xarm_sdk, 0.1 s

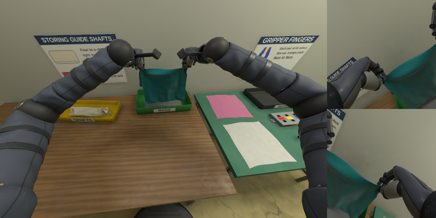R 680 -112 1140, 44 11 -89, 88 15 46, 0, tips 17 44 122, 21 57 126, 4 53 124, -13 51 122, -28 52 109. L 659 107 1139, 46 -2 -89, -89 -3 -45, 0, tips 16 -45 122, 21 -58 125, 4 -55 124, -13 -52 122, -28 -54 110. Base. Head 0 44. Camera 132 0 1370, 72 0 -69, 0 -100 0
right.set_servo_cartesian([680.2, -111.5, 1139.5, 152.8, -1.6, 100.8])
right.set_gripper_position(0)
right.move_thumb(16.8, 44.3, 122.4)
right.move_index(21.4, 57.3, 125.6)
right.move_middle(4.3, 53.2, 124.1)
right.move_ring(-12.9, 50.8, 121.8)
right.move_little(-28.1, 52.3, 109.5)
left.set_servo_cartesian([658.8, 106.7, 1139.4, -152.9, -2.1, -89.0])
left.set_gripper_position(0)
left.move_thumb(15.7, -44.7, 121.7)
left.move_index(20.8, -57.8, 125.5)
left.move_middle(3.8, -54.8, 124.0)
left.move_ring(-12.7, -51.8, 121.8)
left.move_little(-28.0, -54.0, 109.5)
base.move(0.0, 0.0, 0.0)
head.move(0.0, 44.0)

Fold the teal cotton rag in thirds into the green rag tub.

right.set_servo_cartesian([680.0, -111.5, 1122.1, 154.3, -1.9, 100.7])
right.set_gripper_position(2)
right.move_thumb(16.9, 54.8, 118.2)
right.move_index(20.4, 46.1, 121.5)
right.move_middle(4.5, 52.1, 123.7)
right.move_ring(-12.9, 51.6, 121.8)
right.move_little(-28.0, 52.2, 109.5)
left.set_servo_cartesian([658.8, 106.7, 1123.1, -154.0, -2.1, -89.0])
left.move_thumb(16.7, -53.7, 117.9)
left.move_index(20.4, -49.1, 122.2)
left.move_middle(4.0, -52.2, 122.9)
left.move_ring(-12.7, -51.7, 121.8)
left.move_little(-27.9, -54.4, 109.5)
base.move(0.1, 0.0, 0.0)
head.move(-0.1, 44.0)
